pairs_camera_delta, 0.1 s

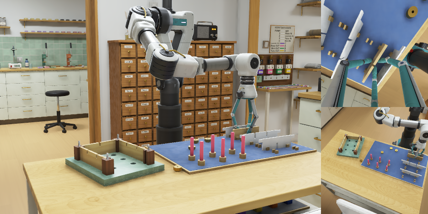R 362 104 1540, 0 99 16, -45 -14 88, 20, tips 0 -17 200, 14 8 200, -14 8 200. Base. Camera 1145, 0 -99 -16

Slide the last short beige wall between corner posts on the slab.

position x=+0 y=+0 z=+0 rotation rx=+0.1 ry=+0.0 rz=+0.0 grip=-9 thumb thumb_x=+0 thumb_y=+6 thumb_z=+0 index index_x=-5 index_y=-3 index_z=+0 middle middle_x=+5 middle_y=-3 middle_z=+0 | base forward=+0 left=+0 turn_left=+0.0
